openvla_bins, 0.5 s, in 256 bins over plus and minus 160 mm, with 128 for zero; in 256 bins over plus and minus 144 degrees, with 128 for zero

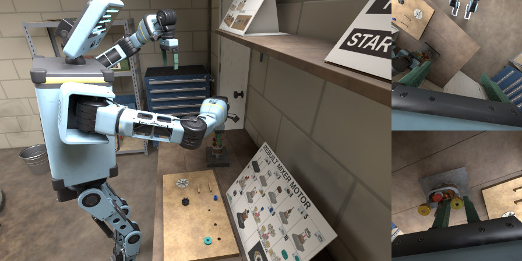R 116 54 1124, 2 88 48, 0 48 -88, 30. L -127 -327 1082, 2 88 48, -54 -39 74, 110. Base. Camera 1547, -2 -88 -48

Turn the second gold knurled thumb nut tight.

128 128 128 127 95 110 69 128 128 128 128 128 128 255 128 128 128
